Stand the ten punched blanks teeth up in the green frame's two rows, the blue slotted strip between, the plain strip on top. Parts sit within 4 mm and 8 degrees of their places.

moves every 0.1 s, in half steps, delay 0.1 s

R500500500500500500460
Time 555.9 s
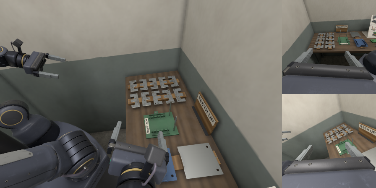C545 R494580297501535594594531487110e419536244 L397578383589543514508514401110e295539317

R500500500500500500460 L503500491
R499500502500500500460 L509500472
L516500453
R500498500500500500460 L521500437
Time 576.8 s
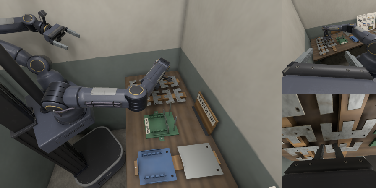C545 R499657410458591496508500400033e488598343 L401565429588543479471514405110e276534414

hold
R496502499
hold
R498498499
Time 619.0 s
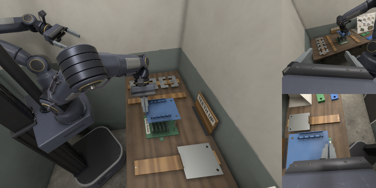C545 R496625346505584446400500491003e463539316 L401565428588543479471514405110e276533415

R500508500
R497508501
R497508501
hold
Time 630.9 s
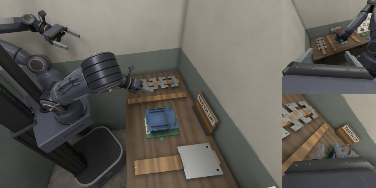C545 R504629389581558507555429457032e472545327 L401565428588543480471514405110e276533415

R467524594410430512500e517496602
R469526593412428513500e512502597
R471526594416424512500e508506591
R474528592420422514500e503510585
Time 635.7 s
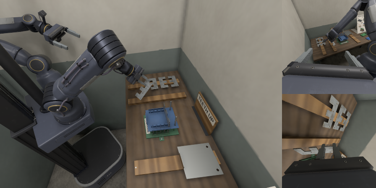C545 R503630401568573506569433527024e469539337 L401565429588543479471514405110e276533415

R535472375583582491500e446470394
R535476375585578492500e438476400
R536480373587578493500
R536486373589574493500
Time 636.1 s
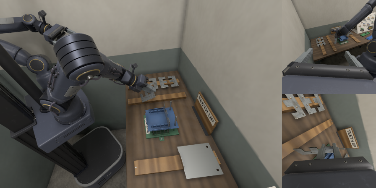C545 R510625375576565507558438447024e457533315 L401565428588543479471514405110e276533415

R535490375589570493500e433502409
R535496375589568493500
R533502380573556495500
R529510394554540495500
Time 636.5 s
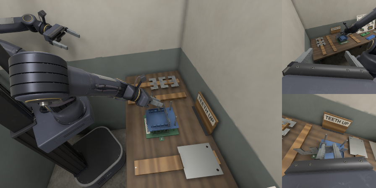C545 R518624351581558508521483404024e444536297 L401565428588543479471514405110e276533415

R523518417533524496500
R516524440520514498500
R509524465
R503520484
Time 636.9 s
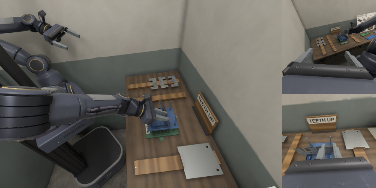C545 R522628337583555507509500400024e439544286 L401565428588543479471514405110e276533415

R499512496
hold
hold
hold
R499498502502500501500
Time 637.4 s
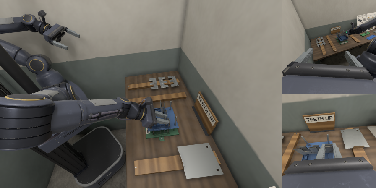C545 R522630336583555507509500400024e440546285 L401565428588543479471514405110e276533415

hold
R497504501
R497512503
R497520503
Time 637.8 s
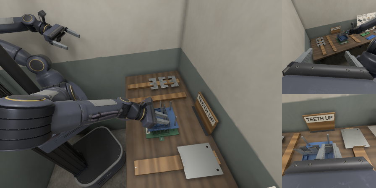C545 R522631337583555507509500400024e440546284 L401565428588543479471514405110e276533415

R499522502
R500518500
R498512499
R497506501
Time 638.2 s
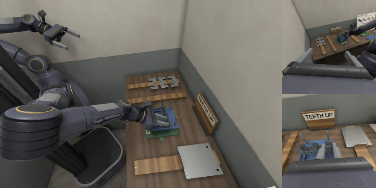C545 R522636337583555508509500400024e442552282 L401565428588543479471514405110e276533415

R497502501
hold
hold
hold
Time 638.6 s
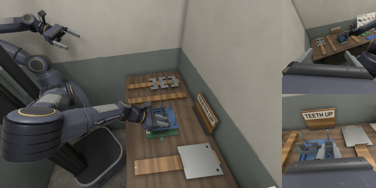C545 R522636337583555507509500400024e442553282 L401565428588543479471514405110e276533415

hold
hold
R499498504
hold
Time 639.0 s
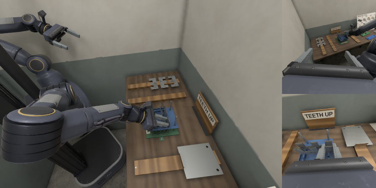C545 R522636337583555507509500400024e442553282 L401565428588543479471514405110e276533415

hold
hold
hold
R497498501500500500511
hold
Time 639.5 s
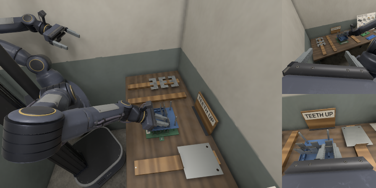C545 R522636337583555507509500400024e443553282 L401565428588543479471514405110e276533415

hold
hold
R494496500
R485490499
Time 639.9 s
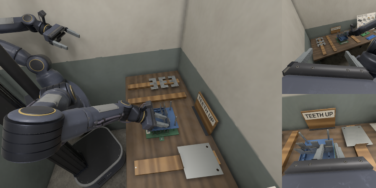C545 R521636337583555507509500400035e442552282 L401565428588543479471514405110e276533415

R469480505496498501500
R449468513489494501500
R442468536475482500496
R448478561453466501500
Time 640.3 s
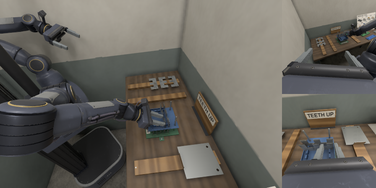C545 R514631339583556507512495401035e439543286 L401565428588543479471514405110e276533415

R462492584431450505500
R474502592418442505500e563458597
R484508594414436505500e564478588
R488512593414430505500e562490586
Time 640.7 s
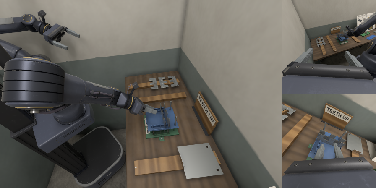C545 R506630355579561507545451425031e450534305 L401565428588543480471514405110e276533415

R494514595414426505500e559496583
R495516597416424506500e557506584
R498518596418424507500e551510582
R500520597418420507500e544512584
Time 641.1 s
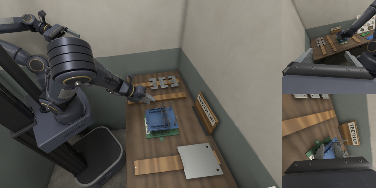C545 R505634375572569506569428495031e462535322 L401565428588543480471514405110e276533415

R502522595420418507500e540514585
R503522594422416506500e534514583
R504522592426416507500e528516581
R505524594426412507500e524522581
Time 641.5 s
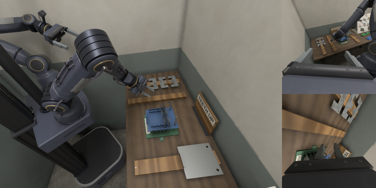C545 R506639394565575506552450569031e469538339 L401565428588543480471514405110e276533415

R506524590435418506500e521524576
R507526587443426507500e520530574
R507524580456440505500e518532567
R505522567472462503500e515532556
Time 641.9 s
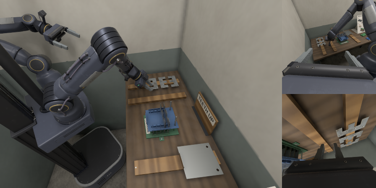C545 R508644413558581505505491599031e473544355 L401565429588543480471514405110e276533415

R504516546487480502500
R503514528496492501500
R501508515
hold
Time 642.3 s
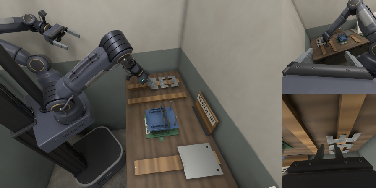C545 R509648422557582505492500600031e475548361 L401565429588543479471514405110e276533415

hold
R499498497
hold
hold
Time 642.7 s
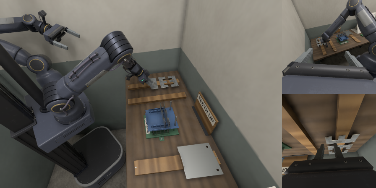C545 R509648422557582505492500600031e475548361 L401565429588543479471514405110e276533415

hold
R499498497
hold
hold
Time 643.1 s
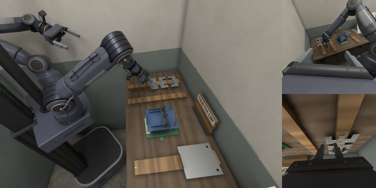C545 R509648422557582505492500600031e475548361 L401565429588543479471514405110e276533415

R499498497
hold
hold
hold
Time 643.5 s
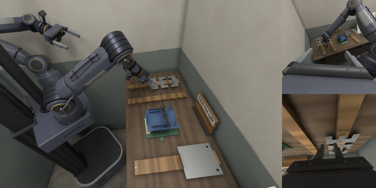C545 R509648422557582505492500600031e475548360 L401565429588543479471514405110e276533415

hold
hold
hold
hold
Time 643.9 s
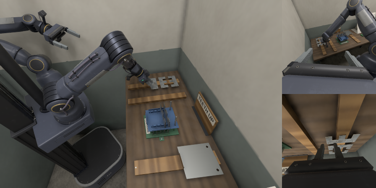C545 R509648422557582505492500600031e475548360 L401565429588543479471514405110e276533415

hold
hold
hold
hold
